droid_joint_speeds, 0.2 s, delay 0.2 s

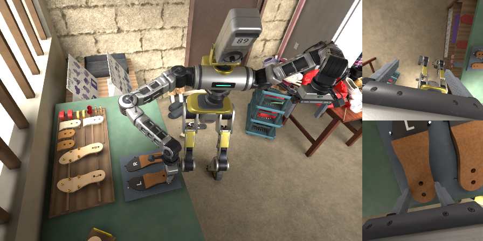R joints 81 55 -95 103 -102 82 124, 441 -273 834, 2 -9 -100, -97 -26 0, 57. L joints 154 33 -130 79 138 -104 33, 412 231 1230, 0 0 -100, 0 -100 0, 110. Torso joints 375. Base. Camera 983 -289 1787, -69 7 -72, 4 100 6

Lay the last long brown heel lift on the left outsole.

[-0.06, -0.02, -0.02, -0.04, -0.05, -0.07, 0.04, 0.54, 0.00, 0.00, 0.00, 0.00, 0.00, 0.00, 0.00, 0.00, 0.000, 0.000, 0.000, 0.00]
